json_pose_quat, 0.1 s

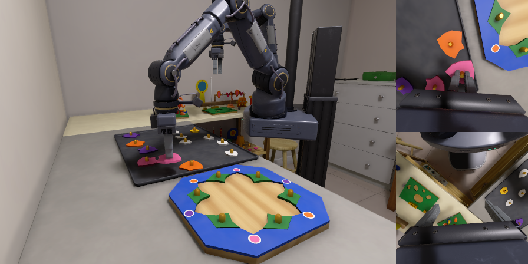R 342 -90 281, 0 0 -100, 0 100 0, 110. L 324 621 69, 0 0 -100, -38 93 0, 11. Base. Camera 56 1183 304, 29 -92 -27, -95 -30 -2
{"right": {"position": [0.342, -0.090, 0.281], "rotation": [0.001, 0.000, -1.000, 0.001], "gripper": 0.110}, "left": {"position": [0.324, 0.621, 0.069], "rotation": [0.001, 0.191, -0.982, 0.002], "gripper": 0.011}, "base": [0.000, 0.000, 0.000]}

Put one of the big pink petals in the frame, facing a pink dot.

{"right": {"rotation": [0.000, 0.000, -1.000, 0.000]}, "left": {"position": [0.304, 0.623, 0.070], "rotation": [0.002, 0.277, -0.961, 0.002], "gripper": 0.000}}
